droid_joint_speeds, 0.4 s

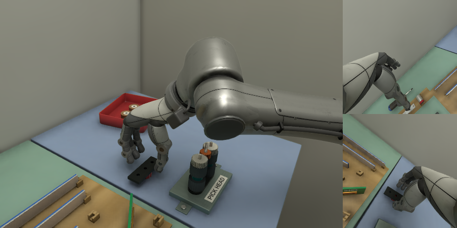R joints 21 37 -40 111 17 -71 43, 604 -202 892, 0 0 -100, 98 18 0, 43, tips 14 21 135, 25 81 136, 6 81 136, -11 82 131. L joints 42 38 -34 119 31 -100 55, 649 184 1101, 0 0 -100, -100 0 0, 104, tips 9 10 133, 25 -112 135, 6 -113 135, -11 -113 131. Torso joints 843. Base. Camera 302 77 1220, 58 -67 -48, -74 -67 5

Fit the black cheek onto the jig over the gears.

[-0.03, -0.02, -0.02, -0.08, -0.03, 0.08, -0.02, 0.91, 0.005, 0.027, 0.000, 0.000, -0.028, 0.000, 0.000, -0.030, 0.000, 0.000, -0.027, 0.000, 0.00, 0.00, 0.00, 0.00, 0.00, 0.00, 0.00, 0.00, 0.000, 0.000, 0.000, 0.000, 0.000, 0.000, 0.000, 0.000, 0.000, 0.000, 0.000, 0.000, 0.000, 0.000, 0.000, 0.000]
